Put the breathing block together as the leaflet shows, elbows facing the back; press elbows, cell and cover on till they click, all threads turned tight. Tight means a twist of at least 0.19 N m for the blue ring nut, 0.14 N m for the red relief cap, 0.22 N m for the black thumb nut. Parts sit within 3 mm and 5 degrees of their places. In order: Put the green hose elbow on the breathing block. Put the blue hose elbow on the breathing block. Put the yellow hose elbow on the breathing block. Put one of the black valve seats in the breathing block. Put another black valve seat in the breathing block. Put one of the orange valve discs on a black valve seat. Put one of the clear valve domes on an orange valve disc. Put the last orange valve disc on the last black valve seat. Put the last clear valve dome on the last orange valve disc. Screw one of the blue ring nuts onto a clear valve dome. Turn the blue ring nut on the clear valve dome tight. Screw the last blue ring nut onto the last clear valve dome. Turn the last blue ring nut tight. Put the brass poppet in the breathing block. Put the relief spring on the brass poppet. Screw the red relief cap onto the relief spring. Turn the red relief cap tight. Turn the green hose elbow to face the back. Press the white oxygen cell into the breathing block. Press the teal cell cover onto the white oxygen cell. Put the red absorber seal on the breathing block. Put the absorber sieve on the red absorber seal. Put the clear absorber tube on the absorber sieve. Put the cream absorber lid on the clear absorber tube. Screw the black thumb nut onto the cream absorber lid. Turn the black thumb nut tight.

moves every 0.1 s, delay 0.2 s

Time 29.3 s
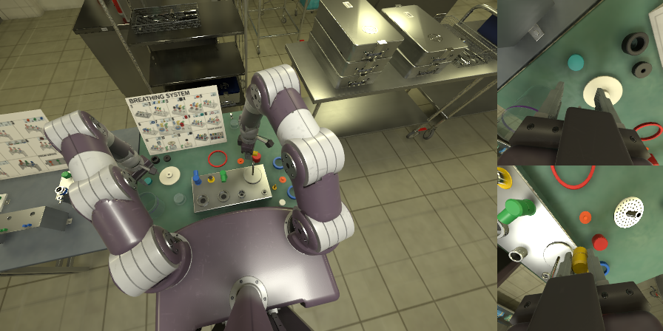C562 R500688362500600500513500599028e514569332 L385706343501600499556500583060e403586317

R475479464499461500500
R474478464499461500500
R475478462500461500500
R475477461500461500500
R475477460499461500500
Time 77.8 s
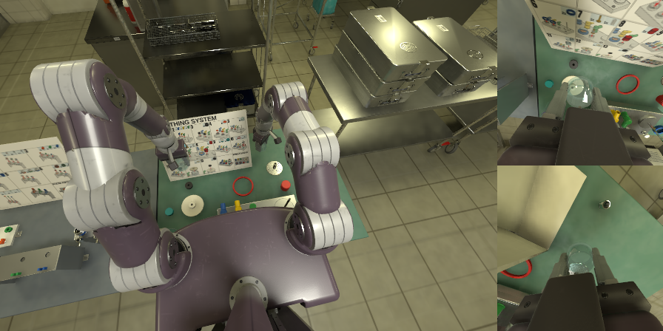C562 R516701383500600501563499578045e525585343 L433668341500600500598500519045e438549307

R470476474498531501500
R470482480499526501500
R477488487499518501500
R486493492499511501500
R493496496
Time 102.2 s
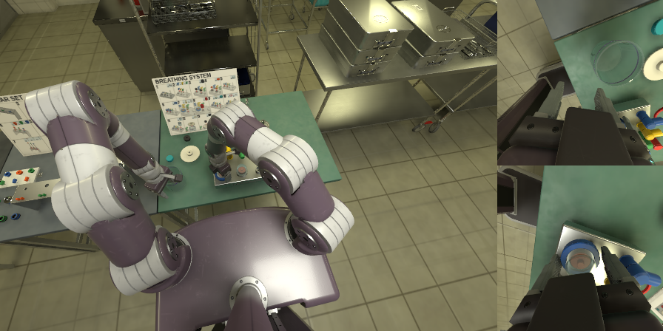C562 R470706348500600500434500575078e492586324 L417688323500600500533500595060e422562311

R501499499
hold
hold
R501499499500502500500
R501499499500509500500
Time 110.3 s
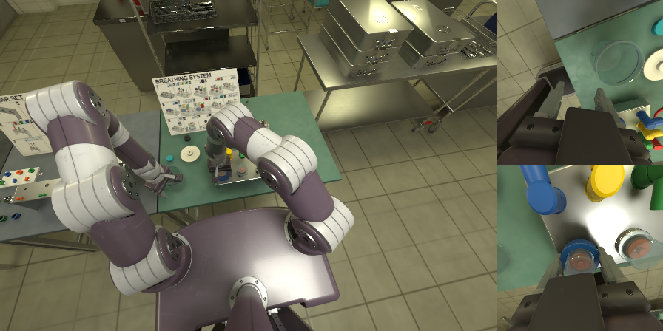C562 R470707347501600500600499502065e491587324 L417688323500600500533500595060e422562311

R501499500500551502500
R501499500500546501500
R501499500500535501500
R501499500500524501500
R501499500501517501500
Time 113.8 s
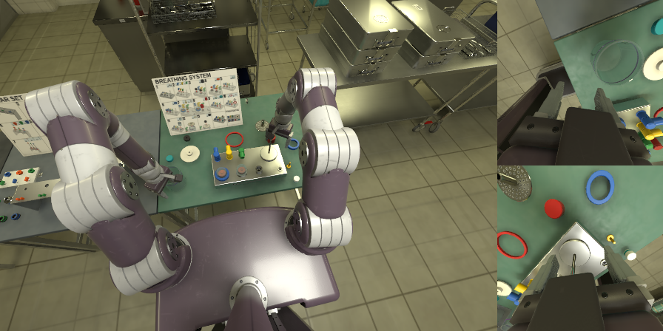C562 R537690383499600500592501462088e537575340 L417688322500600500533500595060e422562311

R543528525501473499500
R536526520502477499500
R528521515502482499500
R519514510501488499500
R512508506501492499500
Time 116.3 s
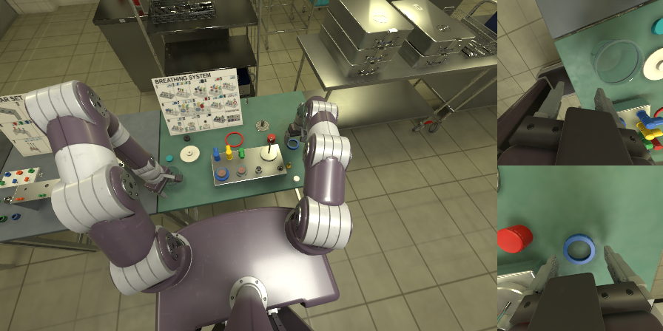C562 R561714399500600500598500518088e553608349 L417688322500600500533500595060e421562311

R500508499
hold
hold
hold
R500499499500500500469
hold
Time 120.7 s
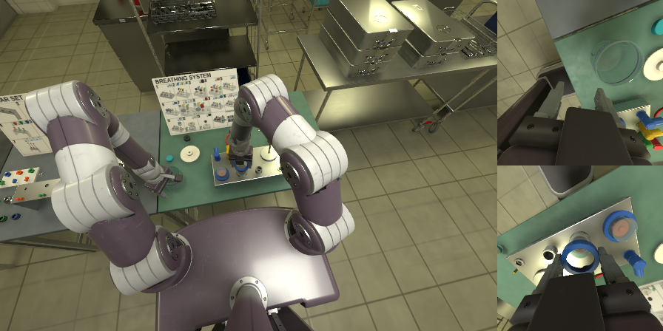C562 R493692352501600500400501507067e508571327 L417688323500600500533500595060e422562311

hold
R502500499
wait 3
R500504498500500501500
R500510498
R500513498
R500513499
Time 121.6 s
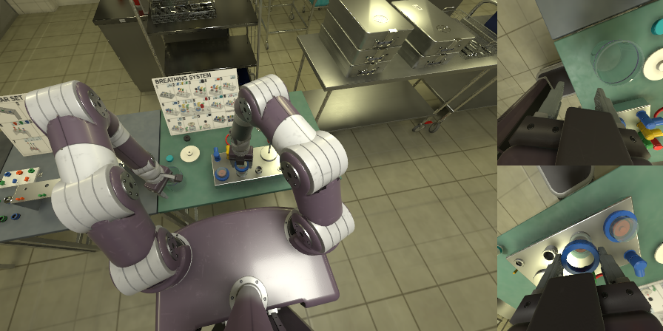C562 R493692352500600500400500507067e508571327 L417688323500600500533500595060e422562311

R501514499
R501514499
R501514499
R501513499
R500512499
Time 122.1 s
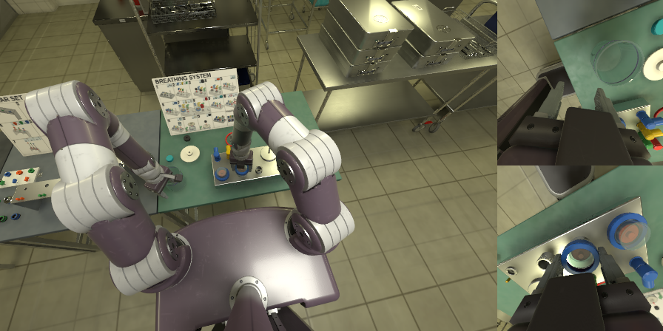C562 R493700352500600500400500507067e506578329 L417688323500600500533500595060e422562311

R500510499501501501500
R501506499501509500500
R502502499500520500500
R502502499500537501500
R502502499499550501500
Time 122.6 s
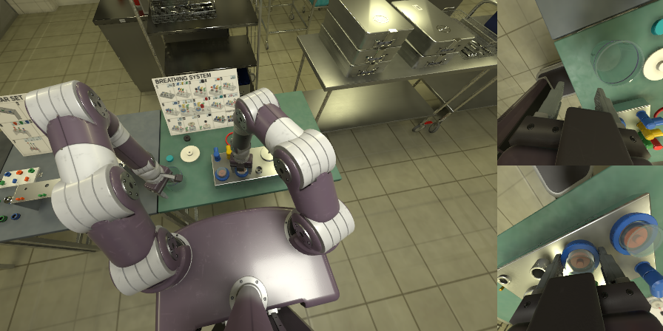C562 R493706352500600500401500512067e505583331 L417688323500600500533500595060e422562311

R502502499499556501500
R502502499500558501500
R502502499500558501500
R502502499500558501500
R502502499500559501500
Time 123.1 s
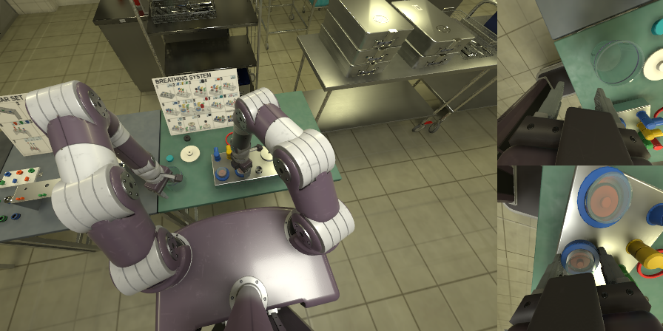C562 R493706352500600500445500583067e505583331 L417688323500600500533500595060e422562311

R502502499500559501500
R502502499499559501500
R502502499499558501500
R502502499499558501500
R502502499499559501500
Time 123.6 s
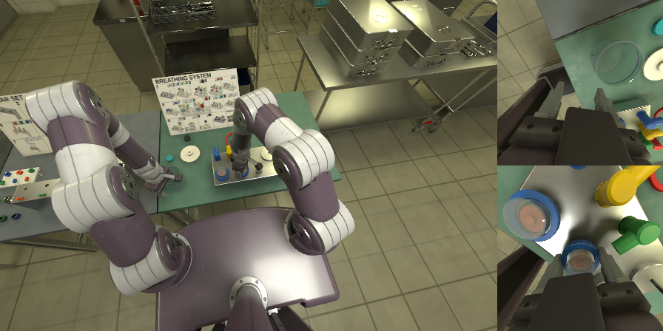C562 R493706352500600501547499588067e505583331 L417688323500600500533500595060e422562311

R502502499499559502500
R502502499499558502500
R502502499499558502500
R502502499500559502500
R502502499500559502500
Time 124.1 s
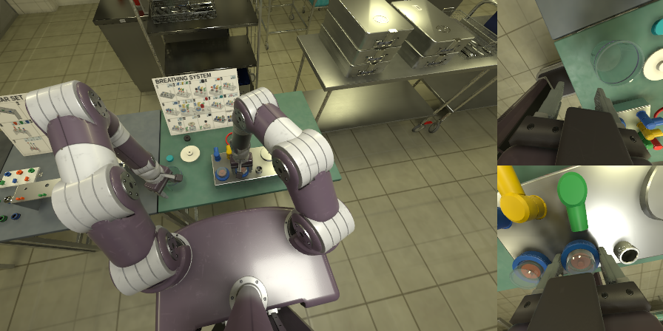C562 R493706352501600500600499502067e505583332 L417688323500600500533500595060e422562311

R502501499500559502500
R502501499500558502500
R502501499501558501500
R502501499501559501500
R502501499501559501500
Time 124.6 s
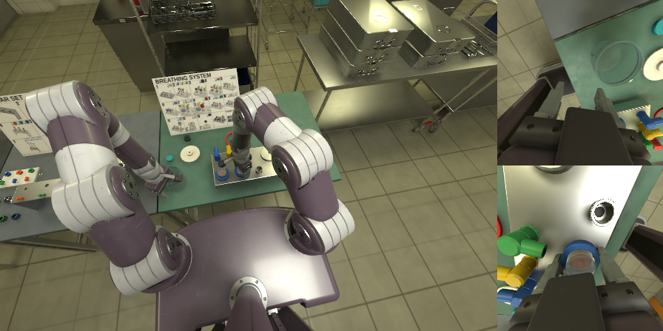C562 R493706352500600499550499413067e505583332 L417688323500600500533500595060e422562311

R502501499500558501500
R502501499500555500500
R502501499500544500500
R502501499500530500500
R502501499500515500500
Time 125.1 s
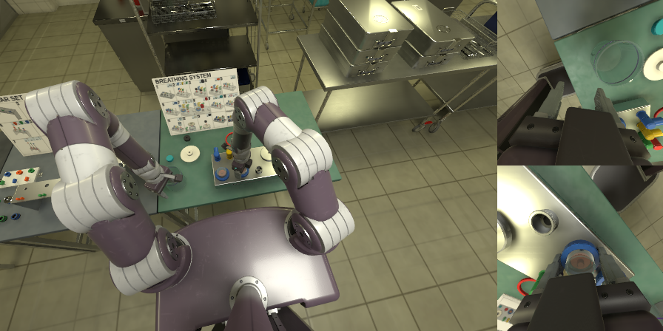C562 R493706352500600500450500414067e505582332 L417688323500600500533500595060e422562311

hold
R502501499500501500500
hold
R501499499
hold
hold
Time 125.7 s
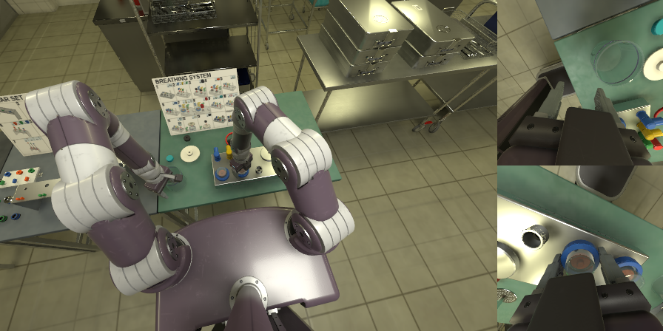C562 R493706352500600500428500430067e505582332 L417688323500600500533500595060e422562311

hold
R502500499500500500511
R502501499500501500500
hold
R501500500500499500500
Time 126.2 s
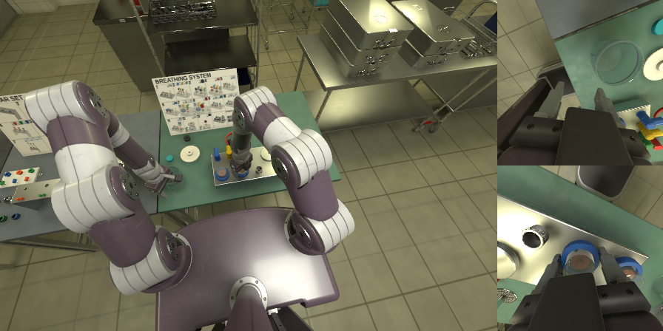C562 R493706351500600500428500431078e505582332 L417688323500600500533500595060e422562311

R501499499500490500500
R501499499500480500500
R500499499500466500500
R500500499501453500500
R501500499501446500500
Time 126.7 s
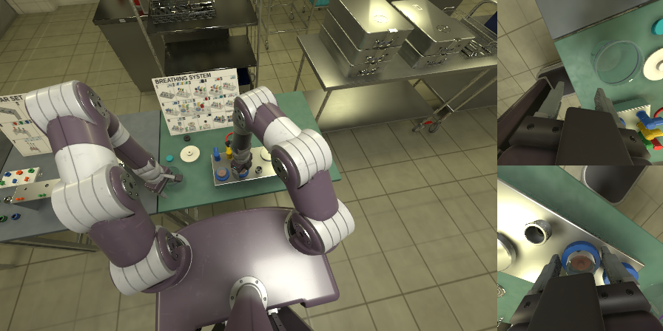C562 R493706351500600500443500418078e505583332 L417688323500600500533500595060e422562311

R501499499500444500500
R501499499500444499500
R501499500501444500500
R501499500501444500500
R501499499500444499500
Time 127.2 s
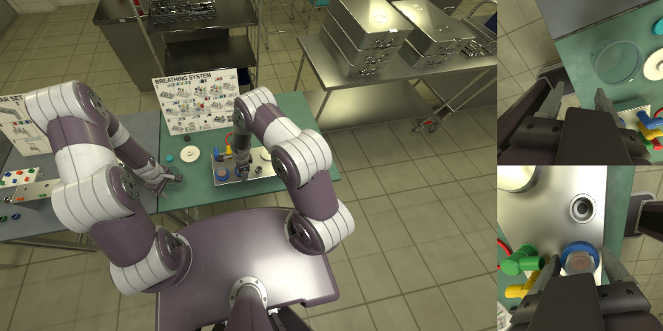C562 R493707351500600500539500408078e504583332 L417688322500600500533500595060e422562311

R500500499500444499500
R500500499500444500500
R501499499501444500500
R502499499501444500500
R501499499501444499500
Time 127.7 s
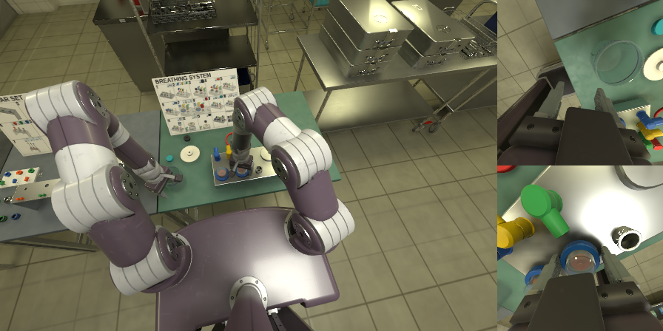C562 R493707351500600500599500486078e505583332 L417688323500600500533500595060e422562311

R501499500500444499500
R500499500500444499500
R501500499501444500500
R501500499501444500500
R501499499501444499500
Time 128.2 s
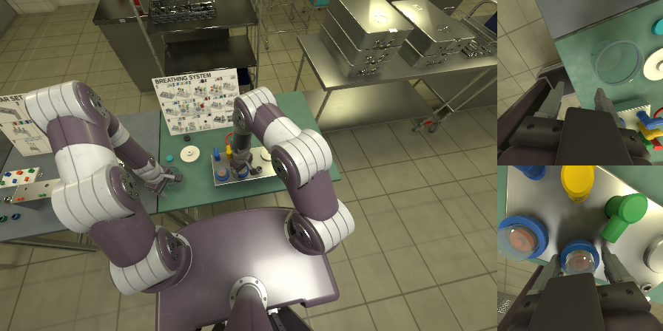C562 R493707352500600500562500578078e505583332 L417688323500600500533500595060e422562311

R501499499500445499500
R501499499500448500500
R501499500500459500500
R501499499501472500500
R500499499501486500500
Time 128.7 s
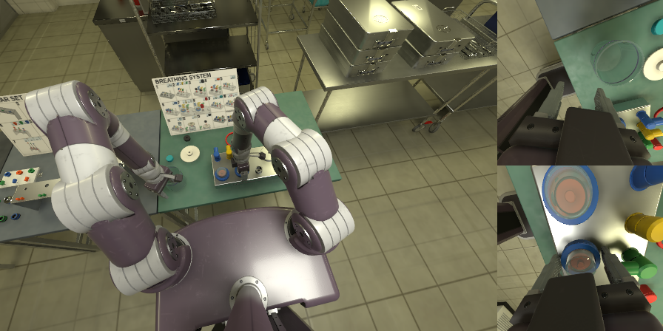C562 R493707351499600500469500595078e505583332 L417688323500600500533500595060e422562311

hold
hold
hold
R501500499500500500479
hold
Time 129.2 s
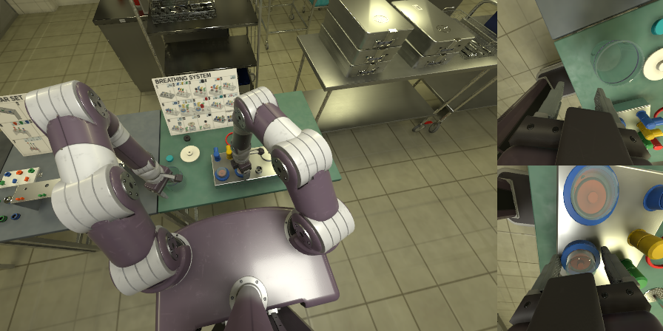C562 R493707352500600500452499588078e505583332 L417688323500600500533500595060e422562311

hold
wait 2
R501499499500502500500
R501499499500509500500
R501499499500519500500
R501499499499535500500
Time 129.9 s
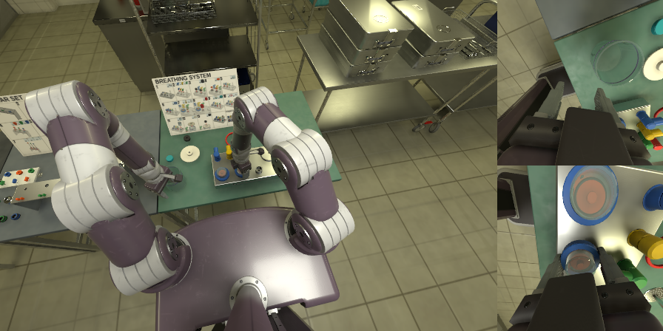C562 R493707352500600501453499588066e505583332 L417688322500600500533500595060e422562311

R501500499499548501500
R501500499499554501500
R501499499499555501500
R501499499499556501500
R501499499499556501500
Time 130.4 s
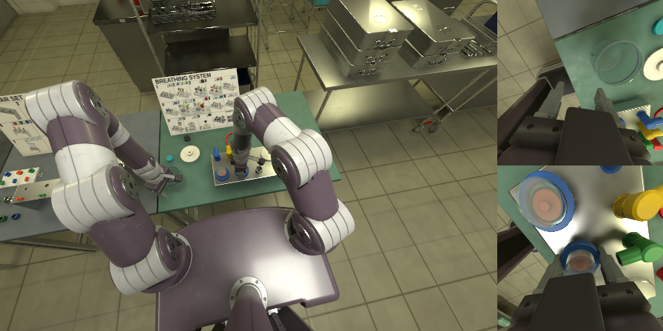C562 R493707352500600501519499598066e505583332 L417688323500600500533500595060e422562311

R501499499499556501500
R501499499499556501500
R501499499499557502500
R501499499499557502500
R502499499499556502500
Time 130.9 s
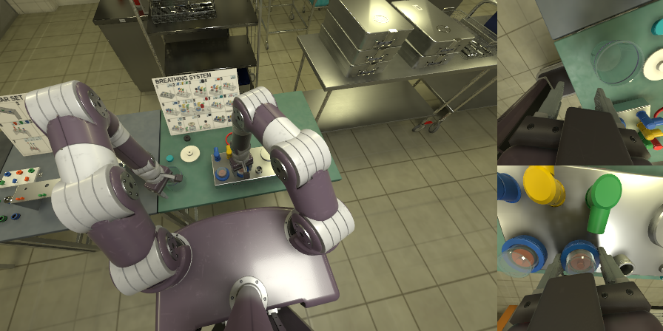C562 R493707352501600501594499535066e504583332 L417688323500600500533500595060e422562311

R502499499499556502500
R502499499500557502500
R502499499500557502500
R502499499500556502500
R502499499501556502500
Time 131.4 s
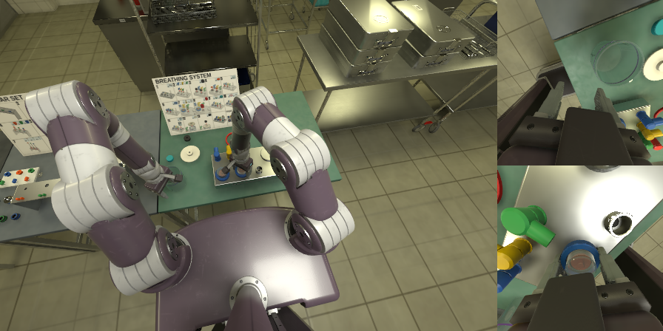C562 R493707351501600500577499437066e504583332 L417688322500600500533500595060e422562311

R502499499501557501500
R502500499501557501500
R502500499500556501500
R502500499500553500500
R502500499500541500500
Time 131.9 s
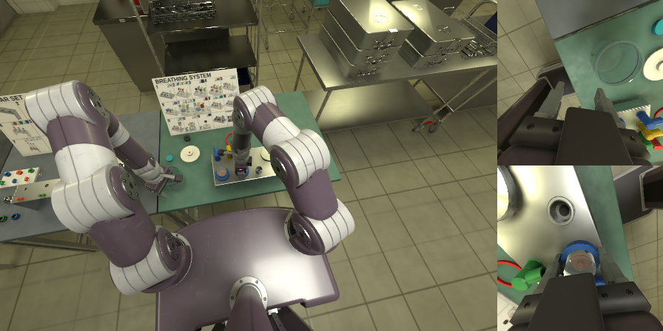C562 R493707351500600500485500401065e504583333 L417688322500600500533500595060e422562311

R502500499500527500500
R502500499500514500500
R502499499500505500500
hold
hold
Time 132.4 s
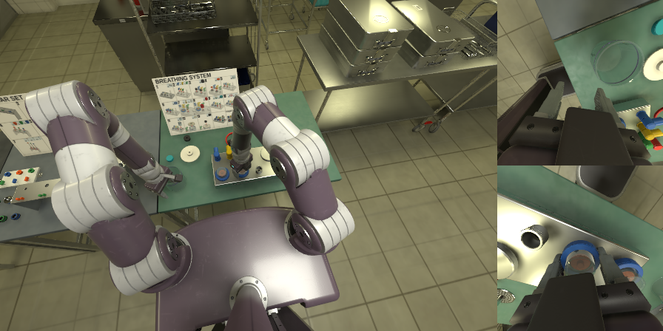C562 R493707352500600500428500430065e504583333 L417688323500600500533500595060e422562311

R501499499
hold
hold
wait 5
R501499499500500500513
R502499499
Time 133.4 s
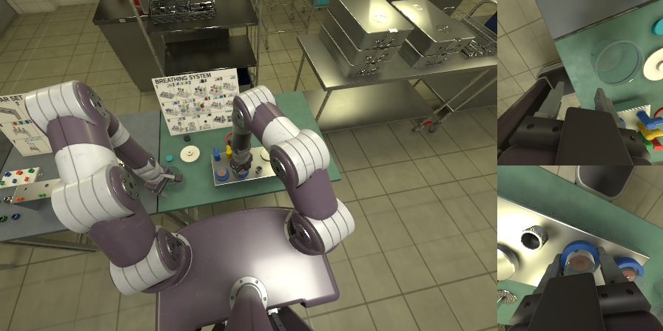C562 R492707351500600500428500431065e504583333 L417688322500600500533500595060e422562311

hold
R501500499500499500500
R500500499500490500500
R501499500500479500500
R501499500500464500500
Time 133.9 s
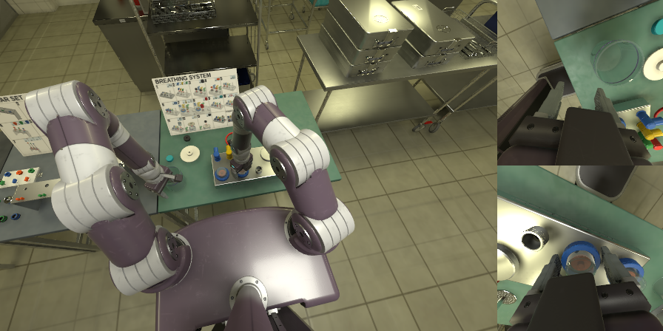C562 R493707351500600500429500429078e504583333 L417688323500600500533500595060e422562311

R501499499501451500500
R501499499501444500500
R501499499501442500500
R501499499500442499500
R500499499500442499500
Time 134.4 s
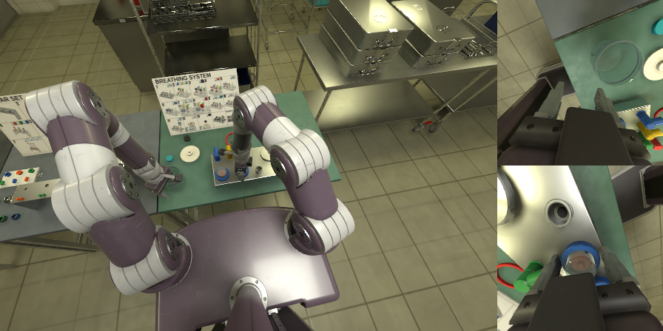C562 R493707352499600500502500400078e504583333 L417688323500600500533500595060e422562311

R500500499500442500500
R501500499501442500500
R501499500501442500500
R501499500501442499500
R501499500500442499500
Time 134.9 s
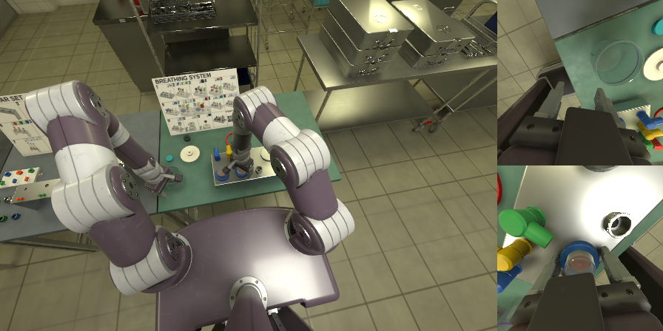C562 R493707351500600500589500454078e504583333 L417688322500600500533500595060e422562311

R501499499500442499500
R500499499500442500500
R500499499501442500500
R501499499501443500500
R501499499501443499500
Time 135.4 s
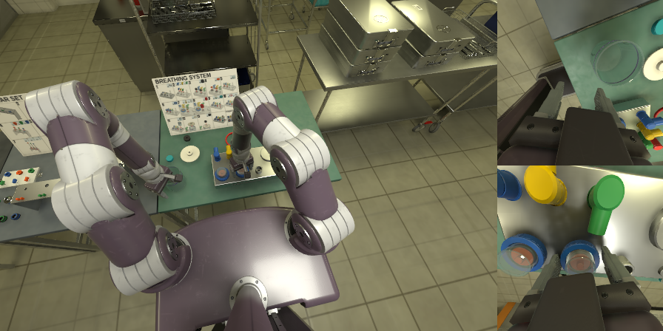C562 R493707351500600500583500556078e504583333 L417688323500600500533500595060e422562311

R501499499501442499500
R501499500500445500500
R501500500500457500500
R501500499500471500500
R501499498501485500500
